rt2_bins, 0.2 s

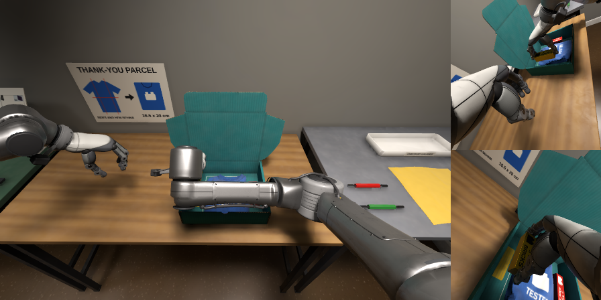R 575 109 918, 5 -1 -100, 100 -1 5, 99, tips 10 -4 134, 24 113 135, 6 108 135, -11 105 131. L 539 352 1001, 0 0 -100, -64 77 0, 37, tips 14 -24 134, 25 -78 135, 7 -78 135, -12 -78 132. Base. Head 0 42. Camera 139 3 1445, 74 0 -67, 0 -100 0

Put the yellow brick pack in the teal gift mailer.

0 128 133 127 128 128 128 50 128 128 128 128 128 128 128 128 128 128 128 128 128 129 128 128 128 128 162 128 128 128 128 128 128 128 128 128 128 128 128 128 128 128 128 128
